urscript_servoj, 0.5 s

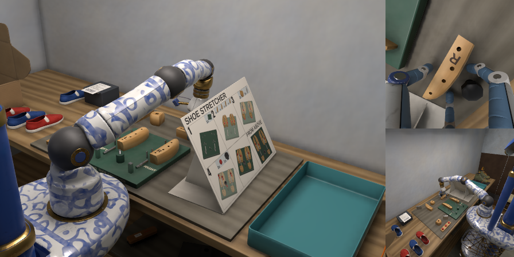R joints 16 68 47 50 -42 83 19, 651 20 36, -14 0 -99, 99 1 -14, 74, tips 0 -45 147, 39 22 147, -39 23 146. Torso joints 521. Base. Camera -499 -753 754, 74 51 -45, 58 -82 3
servoj([0.2783, 1.1953, 0.8231, 0.8805, -0.7387, 1.4476, 0.3233])
rq_move(122)
set_thumb([0.000, -0.045, 0.147])
set_index([0.039, 0.022, 0.147])
set_middle([-0.039, 0.023, 0.146])
set_torso([0.521])
set_base([0.000, 0.000, 0.0000])

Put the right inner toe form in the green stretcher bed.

rq_move(154)
set_thumb([0.000, -0.035, 0.147])
set_index([0.030, 0.017, 0.147])
set_middle([-0.032, 0.018, 0.146])
set_base([0.000, 0.000, -0.0001])
